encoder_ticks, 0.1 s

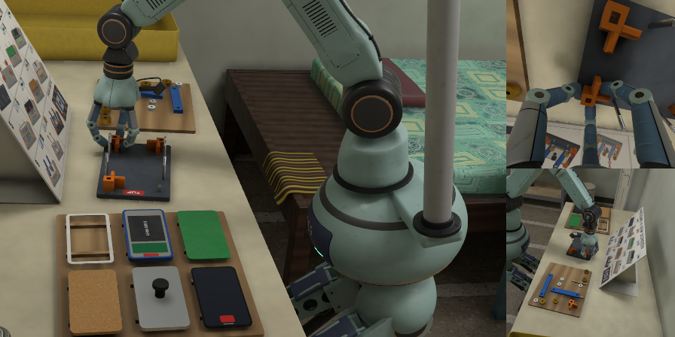R joints 20 22 101 5 46 -89, 447 -166 30, 1 0 -100, 41 91 0, 32, tips 0 -24 146, 21 11 146, -21 11 146. Torso joints 152. Base. Camera 607 1414 837, -25 -85 -47, -97 23 11
2274,2297,3198,2108,2573,1034,32,0,-24,146,21,11,146,-21,11,146,152,0,0,2048

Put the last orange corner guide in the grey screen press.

2275,2287,3194,2107,2587,1035,34,0,-25,147,21,12,146,-22,12,147,152,0,0,2048
